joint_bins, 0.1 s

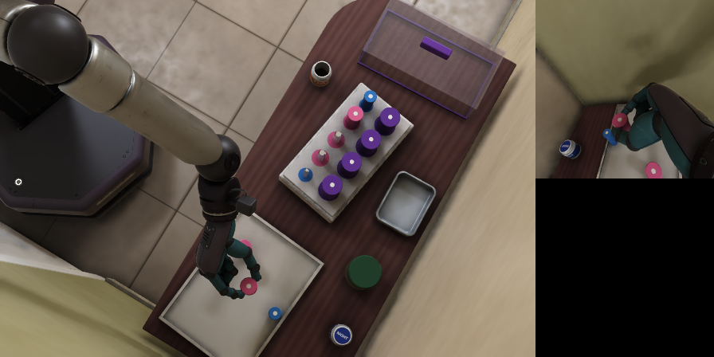R joints -19 61 3 80 87 -50 17, 730 92 157, 77 7 -64, 9 -100 0, 13, tips 15 26 124, 15 65 125, 6 43 67, -10 40 59, -21 40 54. Torso joints 788. Base. Camera 785 86 1463, -13 12 -98, 67 75 0

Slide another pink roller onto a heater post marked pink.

123 125 130 133 121 130 130 0 128 128 128 128 128 128 128 128 127 128 128 128 128 128 127 128 128 128 128
